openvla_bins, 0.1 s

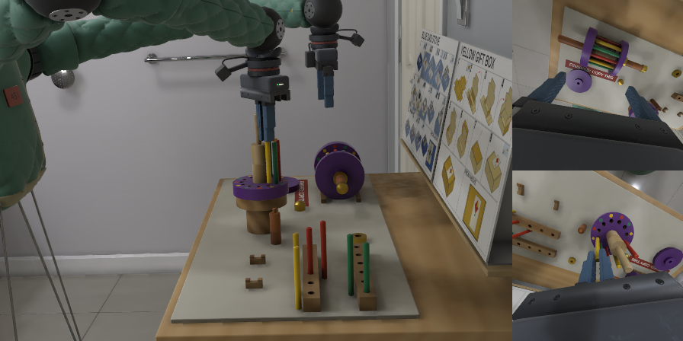R 21 -72 1398, 5 97 25, -54 -19 82, 8. L 166 -173 1666, 5 96 26, 4 26 -97, 110. Camera 509, -5 -97 -26

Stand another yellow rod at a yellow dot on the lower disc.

128 129 128 128 128 128 0 128 128 128 128 128 128 255
